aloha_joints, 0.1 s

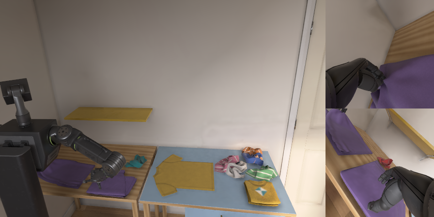R joints -53 65 -18 129 -43 -33 90, 239 -270 892, 17 4 -98, 96 21 18, 57, tips 13 4 104, 18 74 106, 4 74 105, -11 75 102, -23 76 91. L joints 5 12 -7 94 -23 -70 55, 507 306 883, 7 8 -99, -72 -68 -11, 0, tips 12 -42 101, 19 -45 105, 6 -45 105, -11 -39 102, -23 -41 92. Torso joints 880. Base. Camera -989 -876 1906, 93 12 -36, 11 -99 -5
[0.082, 0.202, -0.122, 1.635, -0.395, -1.228, 0.963, 0.00, 0.012, -0.042, 0.101, 0.019, -0.045, 0.105, 0.006, -0.045, 0.105, -0.011, -0.039, 0.102, -0.023, -0.041, 0.092, -0.926, 1.143, -0.311, 2.249, -0.759, -0.584, 1.571, 0.71, 0.013, 0.004, 0.104, 0.018, 0.074, 0.106, 0.004, 0.074, 0.105, -0.011, 0.075, 0.102, -0.023, 0.076, 0.091, 0.880, 0.000, 0.000, 0.000]

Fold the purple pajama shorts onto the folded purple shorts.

[0.060, 0.192, -0.152, 1.728, -0.433, -1.262, 0.948, 0.00, 0.017, -0.067, 0.083, 0.016, -0.025, 0.094, 0.004, -0.035, 0.100, -0.011, -0.039, 0.102, -0.023, -0.042, 0.092, -0.926, 1.142, -0.311, 2.248, -0.759, -0.584, 1.571, 0.71, 0.013, 0.004, 0.104, 0.018, 0.075, 0.105, 0.004, 0.074, 0.105, -0.011, 0.075, 0.102, -0.023, 0.077, 0.091, 0.880, 0.000, 0.000, 0.000]
